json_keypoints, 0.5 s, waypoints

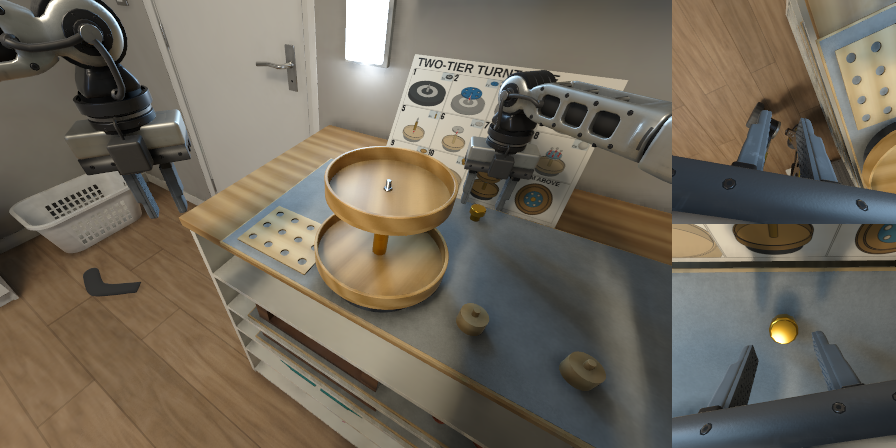R 586 -326 67, -1 0 -100, -38 -92 0, 56. L 460 220 171, 0 0 -100, 30 -95 0, 27. Base. Camera 124 -4 421, 75 -4 -66, -5 -100 0
{"right": {"points": [587.3, -326.5, 186.9, 600.8, -291.2, 66.8, 571.8, -361.2, 66.9]}, "left": {"points": [459.7, 220.0, 291.3, 466.7, 197.7, 171.3, 452.7, 242.2, 171.2]}, "base": [0.0, 0.0, 0.000]}

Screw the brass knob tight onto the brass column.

{"right": {"points": [593.1, -330.1, 178.9, 606.8, -294.9, 58.9, 577.8, -364.9, 58.9]}, "left": {"points": [460.4, 220.6, 291.2, 466.7, 197.7, 171.3, 452.7, 242.2, 171.1]}}
